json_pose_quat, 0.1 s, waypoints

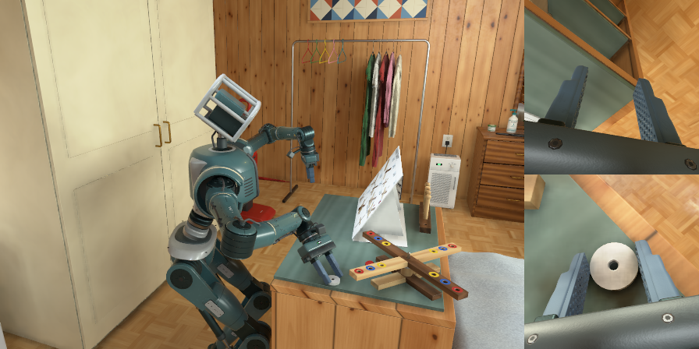R 408 -394 868, 49 -54 -68, -74 -67 1, 44. L 387 272 959, 14 5 -99, -16 99 2, 44. Base. Camera 245 -1464 1544, -4 95 -31, 100 4 -1
{"right": {"position": [0.408, -0.394, 0.868], "rotation": [0.164, 0.839, -0.371, 0.362], "gripper": 0.044}, "left": {"position": [0.387, 0.272, 0.959], "rotation": [0.071, -0.081, 0.994, 0.018], "gripper": 0.044}, "base": [0.000, 0.000, 0.000]}

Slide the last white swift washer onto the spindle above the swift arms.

{"right": {"position": [0.408, -0.394, 0.869], "rotation": [0.165, 0.839, -0.372, 0.361], "gripper": 0.032}, "left": {"rotation": [0.073, -0.085, 0.994, 0.017]}}
